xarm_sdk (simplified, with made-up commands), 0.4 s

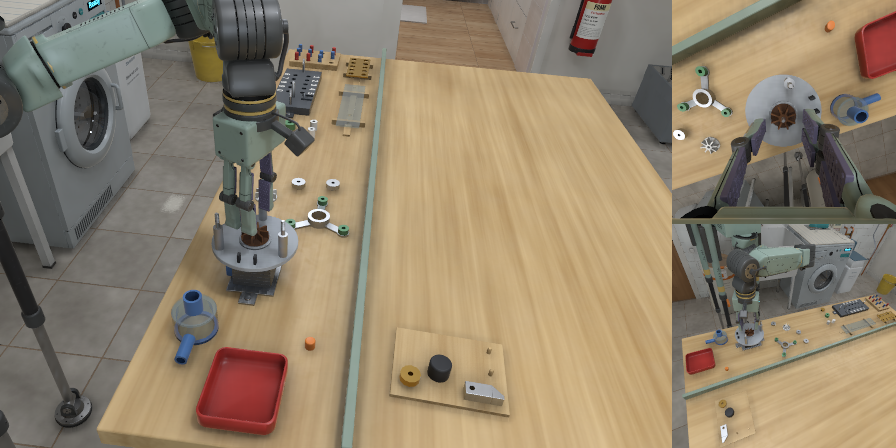R 631 -240 973, 0 0 -100, -61 -79 0, 47. Camera 617 -852 1413, 17 78 -60, 98 -16 6
arm.set_servo_cartesian([631.5, -239.8, 972.6, 179.9, -0.1, -37.7])
arm.set_gripper_position(330)

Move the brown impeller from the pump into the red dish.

arm.set_servo_cartesian([631.7, -239.7, 942.1, 179.8, -0.1, -37.6])
arm.set_gripper_position(47)
